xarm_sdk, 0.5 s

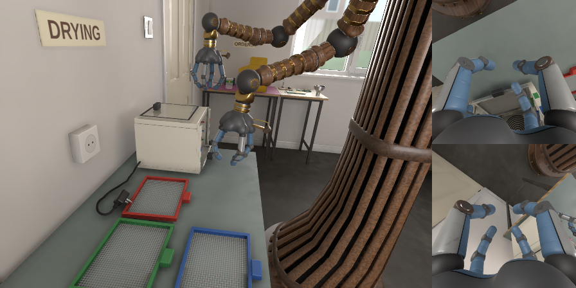R 653 -177 252, 0 0 -100, 0 100 0, 60, tips 0 -39 179, 40 0 179, 0 40 179, -40 0 179. L 456 181 57, 13 8 -99, -52 85 0, 159, tips 0 40 179, 39 0 179, 0 -139 161, -40 0 179. Base. Camera 332 1003 450, 20 -90 -39, -97 -24 6
right.set_servo_cartesian([652.8, -176.9, 251.7, 179.9, -0.1, -180.0])
right.set_gripper_position(259)
right.move_thumb(0.0, -39.4, 179.0)
right.move_index(39.8, 0.0, 178.7)
right.move_middle(0.0, 39.8, 178.7)
right.move_ring(-39.8, 0.0, 178.7)
left.set_servo_cartesian([456.2, 180.6, 56.6, -179.9, 8.5, -148.6])
left.set_gripper_position(691)
left.move_thumb(0.0, 39.7, 179.1)
left.move_index(39.4, -0.2, 178.5)
left.move_middle(-0.1, -138.8, 161.2)
left.move_ring(-40.1, -0.5, 178.6)
base.move(0.0, 0.0, 0.0)

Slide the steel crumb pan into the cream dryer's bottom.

right.set_servo_cartesian([652.8, -177.1, 251.9, 179.9, -0.1, -180.0])
right.set_gripper_position(260)
right.move_thumb(0.0, -39.5, 179.0)
right.move_index(40.1, 0.0, 178.8)
right.move_middle(0.0, 40.2, 178.8)
right.move_ring(-40.2, 0.0, 178.8)
left.set_servo_cartesian([396.8, 213.2, 51.2, -182.6, 1.3, -130.7])
left.move_thumb(0.0, 39.5, 178.2)
left.move_index(40.0, -0.3, 178.4)
left.move_middle(-0.1, -139.4, 160.7)
left.move_ring(-39.8, -0.5, 178.4)
base.move(0.0, 0.1, 0.0)
